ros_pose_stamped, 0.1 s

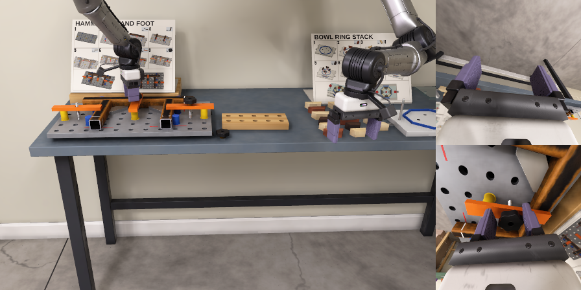R -172 -483 108, -1 -1 -100, -98 -21 1, 50. L 445 48 179, 0 0 -100, 0 -100 0, 94. Base. Camera 1278 -462 593, -88 18 -44, 20 98 0
right_pose: {position: {x: -0.1718, y: -0.4831, z: 0.1078}, orientation: {x: 0.779, y: -0.627, z: 0.000, w: 0.005}}
right_gripper: {position: 0.0503}
left_pose: {position: {x: 0.4451, y: 0.0478, z: 0.1790}, orientation: {x: 1.000, y: 0.000, z: 0.000, w: 0.001}}
left_gripper: {position: 0.0940}
base: {forward: 0.0000, left: 0.0000, turn_left: 0.000}

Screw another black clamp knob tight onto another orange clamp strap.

right_pose: {position: {x: -0.1838, y: -0.4492, z: 0.1068}, orientation: {x: 0.800, y: -0.600, z: 0.000, w: -0.001}}
right_gripper: {position: 0.0491}
left_pose: {position: {x: 0.4459, y: 0.0495, z: 0.1796}, orientation: {x: 1.000, y: 0.000, z: 0.000, w: 0.000}}
base: {forward: 0.0002, left: 0.0002, turn_left: 0.001}
